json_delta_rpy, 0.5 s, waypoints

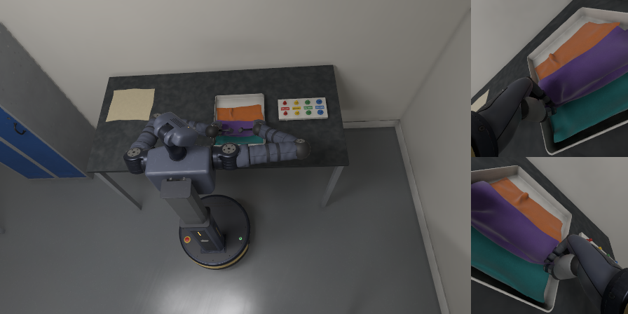R 410 -350 51, 0 0 -100, 100 -1 0, 0, tips 13 39 125, 17 52 126, 6 45 63, -10 43 56, -22 42 51. L 413 -125 50, 0 0 -100, -100 1 0, 0, tips 15 -39 125, 17 -52 126, 7 -45 63, -10 -43 56, -22 -42 51. Base. Camera -628 -376 1734, 46 8 -88, 0 -100 -9

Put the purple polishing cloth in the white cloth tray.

{"right": {"position": {"x": -17.4, "y": 0.8, "z": -15.1}, "thumb": {"thumb_x": 3.7, "thumb_y": 16.9, "thumb_z": -6.2}, "index": {"index_x": 2.7, "index_y": -15.8, "index_z": -6.7}, "middle": {"middle_x": 0.0, "middle_y": -0.2, "middle_z": 0.6}, "ring": {"ring_x": -0.1, "ring_y": -0.5, "ring_z": 0.4}, "little": {"little_x": 0.4, "little_y": -0.1, "little_z": 0.3}}, "left": {"position": {"x": -18.3, "y": 0.5, "z": -14.2}, "thumb": {"thumb_x": 1.3, "thumb_y": -17.3, "thumb_z": -6.4}, "index": {"index_x": 2.8, "index_y": 17.2, "index_z": -6.8}, "middle": {"middle_x": 0.0, "middle_y": 0.2, "middle_z": 0.6}, "ring": {"ring_x": -0.1, "ring_y": -0.3, "ring_z": -0.2}, "little": {"little_x": 0.4, "little_y": 0.0, "little_z": 0.0}}}
